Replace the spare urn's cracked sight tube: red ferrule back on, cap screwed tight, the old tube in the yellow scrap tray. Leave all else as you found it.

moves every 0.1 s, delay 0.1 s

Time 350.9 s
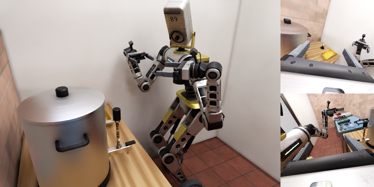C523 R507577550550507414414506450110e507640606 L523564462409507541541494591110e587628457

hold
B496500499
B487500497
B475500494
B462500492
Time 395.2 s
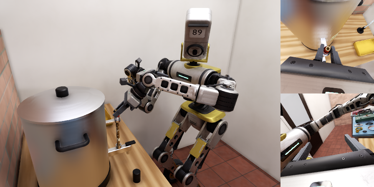C523 R528590494577507436436506423110e509652546 L471608439429571497496500600022e577579416

L500500500
L500500500500500500495
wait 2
R492498491504507502500e481493511 L500489500
R484497482509514504500e469486513 L501479500
R480496480511517505500 L502476499501502501500
R480496480511517504500 L506482496501504502500
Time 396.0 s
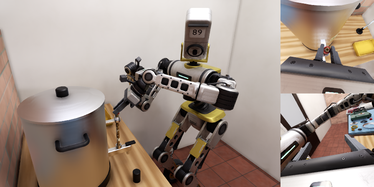C523 R524589490568515428426510433110e500647549 L472603439429571498497500600022e578577417

R479496479511517504500 L515495491501509503500
R478496479511518505500 L524507489501514505500
R477497478511519505500 L529514486502516507500
R476499477510519505500e485477492 L530515485502517507500
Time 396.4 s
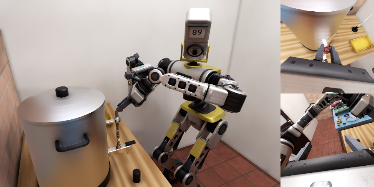C523 R515587481546532417411514456110e490637548 L479602435426566510512499599022e590583411

R475501477509519505500e489480492 L530516485501517507500
R474503478507519504492e492484494 L530516486501517507500
R474506478504518504500 L527514487501516506500
R474509478502517504481 L522511489501513504500
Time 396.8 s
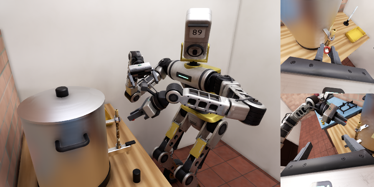C523 R502588470516545412401511487102e486630545 L493609429424557532539499592022e605593409

R473511478500516504500 L515507493501509503500
R473513478499516504480 L509504496500506502500
R471517477496516504500 L504502499
R470519476494516505486
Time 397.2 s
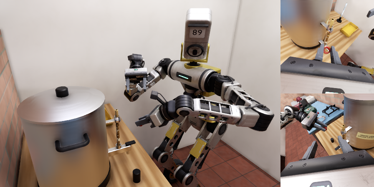C523 R492593461495545411400506508063e487631546 L498611426426554540547500588022e609596409

R471520477494516505500e512517501
R475517479495514504494e513514498
R481513484496511503500
R487508491497507502500
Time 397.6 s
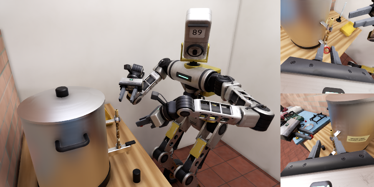C523 R479601451471536411405501531043e491637546 L498611426426555540547500588022e609595409

R493505495498504501500
R497502497
hold
hold
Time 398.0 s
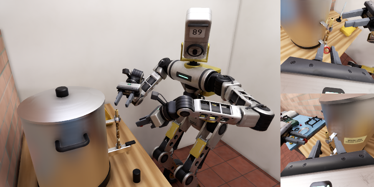C523 R478602450468535412406500534043e492638546 L498611426426555539547500588022e609595409

hold
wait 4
R496505488500500500491
R492509476500500501485
R491510474
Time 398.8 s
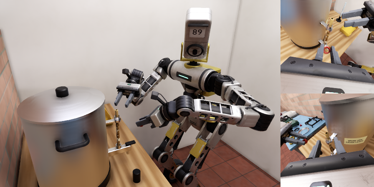C523 R477604446468535412406500534028e493637543 L498611427426555539547500588022e609595409

R492508479
R495506486
R497504491
hold
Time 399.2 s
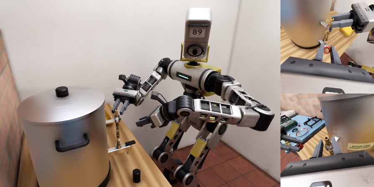C523 R474607438468534412406499534028e494636541 L498611426426555539547500588022e609595409

R500500499500500500497
hold
R500500500500500500485
hold
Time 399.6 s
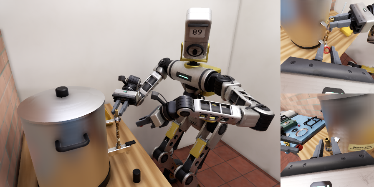C523 R473607438468534412406499534013e494636540 L498611426426555539547500588022e609595409

R500500500500500500496
hold
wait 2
R500489500
R500477500
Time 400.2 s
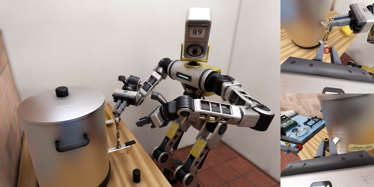C523 R473606438468534412406499534012e494635540 L498611426426555539547500588022e609595409

R500463500
R500454500e487468487
R500449500e484461489
R500449500e488460489
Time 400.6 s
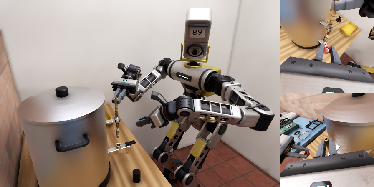C523 R473585438468534412406499534012e488622535 L498611426426555539547500588022e609596409

R500449501499501500500
R500450501
R500455505501500500500
R501463513504499500500
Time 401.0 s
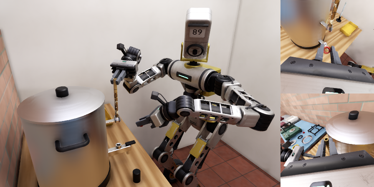C523 R473566438468535412406500534013e486605530 L498611426426555539547500588022e609595409

R501481531509498500500
R501499547513496499500
R500509551514495499500
R499513548515496499500e480488531
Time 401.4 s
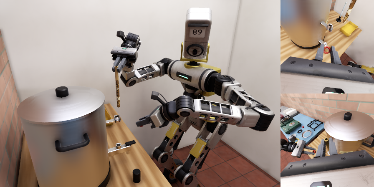C523 R474564458473550418404495528013e481599536 L498611427426555540547500588022e609595409

R496518544516496499500e477485541 L500500499
R491525542517495499500e478485547
R487533539518495498500e482488548 Le500501500
R484538538519495498500e485491547 Le501497499
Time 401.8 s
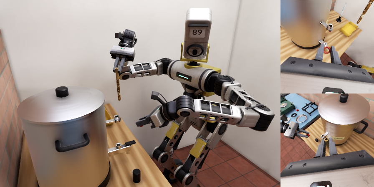C523 R470575475478570432403490520012e472593555 L498611426426555540547500588022e609596409

R481543535519494498500e491495541 Le501497500
R478546532519494498500e494497535 Le500500500
R477546530519495499500e497500527 Le501502500
R478545530519495499500e498499523 Le500502500
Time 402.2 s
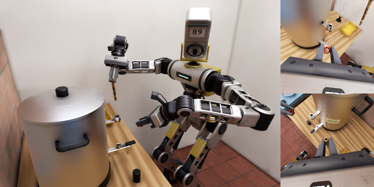C523 R461594489485587452401488509012e469592570 L498611426426555539547500588022e609595409

R478544529519495499500e499502517
R478543529518495499500e500500515 Le500500500
R478544529518495499500e500500514 Le500501500
R478543530518495499500e500501510 Le500502500
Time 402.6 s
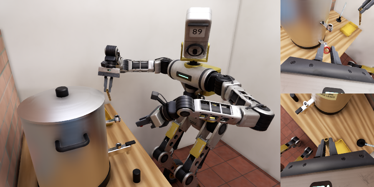C523 R453611500489596473401488499012e469592578 L498611426426555539547500588022e609596409

R478542529518495499500e500498507 Le500497499
R478542529518495499500e500501504
R477541530518495499500e500506500
R477542529518495499500e500508497
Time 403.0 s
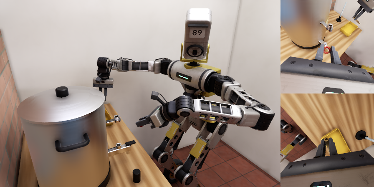C523 R442632514492600502401493488012e469593579 L498611426426555539547500588022e609594409

R478543529519495499500
R478540529518495500500
R480535526516495500500
R484529521513496500500
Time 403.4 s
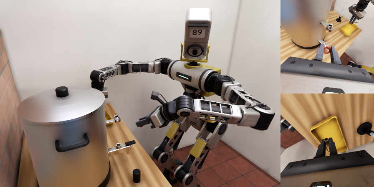C523 R434646525493597524402498480012e469598576 L498611426426555539547500588022e609595409

R489520514509498500500
R493512508505499500500
hold
hold
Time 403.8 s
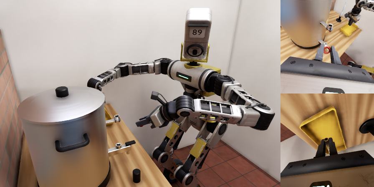C523 R430653529492594533403500478012e469599574 L498611426426555539547500588022e609594409

R500499500500500500500
hold
R500503500
R501516499
R502531499
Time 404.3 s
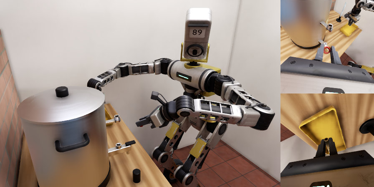C523 R430655529492594533403500478012e470600574 L498611426426555539547500588022e609595409

R502538499
R502537499500499500500
R502529499
R501521500
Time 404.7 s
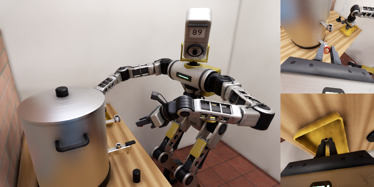C523 R431670529492594533403500477012e470607573 L498611426426555539547500588022e609595409

R501512500
R500506500
R500502500
R500501500
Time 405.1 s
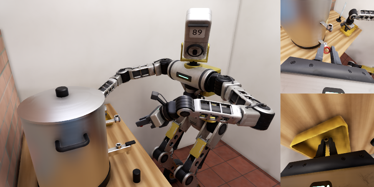C523 R431674529492594533403500477012e471609572 L498611426426555539547500588022e609595409

hold
hold
R500500500500500500515
hold
hold
